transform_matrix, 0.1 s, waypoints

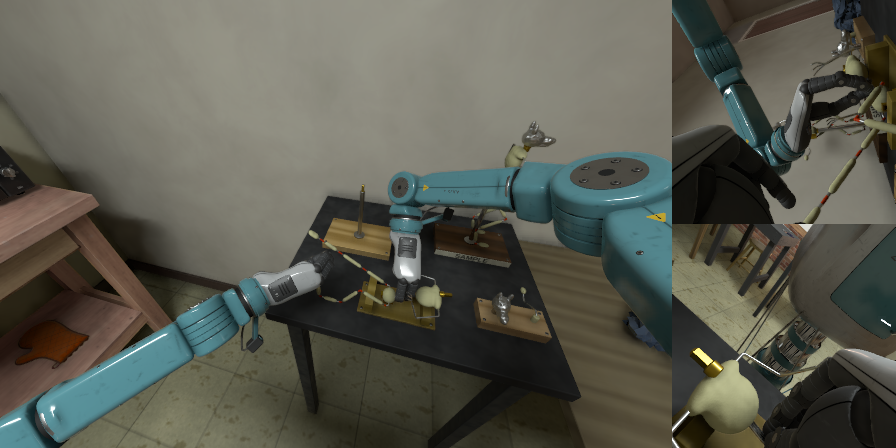R 458 -191 912, -5 -4 -100, -94 34 3, 0, tips 15 46 124, 21 54 126, 4 53 125. L 499 -13 997, 85 -42 -31, 23 84 -49, 7, tips 15 -31 123, 16 -63 125, 6 -44 73. Base. Head -6 40. Camera 150 -9 1379, 76 -8 -64, -10 -99 0
right matrix: -0.334 -0.942 -0.047 0.458 -0.941 0.335 -0.035 -0.191 0.049 0.032 -0.998 0.912; gripper: 0.000; thumb: 0.015 0.046 0.124; index: 0.021 0.054 0.126; middle: 0.004 0.053 0.125
left matrix: -0.467 0.232 0.853 0.499 -0.349 0.838 -0.419 -0.013 -0.812 -0.493 -0.311 0.997; gripper: 0.007; thumb: 0.015 -0.031 0.123; index: 0.016 -0.063 0.125; middle: 0.006 -0.044 0.073
base: 0.000 0.000 0.000
head: -0.105 0.697

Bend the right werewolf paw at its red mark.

right matrix: -0.333 -0.942 -0.048 0.458 -0.941 0.335 -0.036 -0.191 0.050 0.033 -0.998 0.906; thumb: 0.016 0.050 0.122; index: 0.021 0.048 0.124; middle: 0.004 0.051 0.125
left matrix: -0.438 0.152 0.886 0.518 -0.445 0.820 -0.360 -0.003 -0.781 -0.552 -0.291 1.017; gripper: 0.000; thumb: 0.016 -0.035 0.123; index: 0.016 -0.060 0.124; middle: 0.007 -0.044 0.072
head: -0.102 0.696
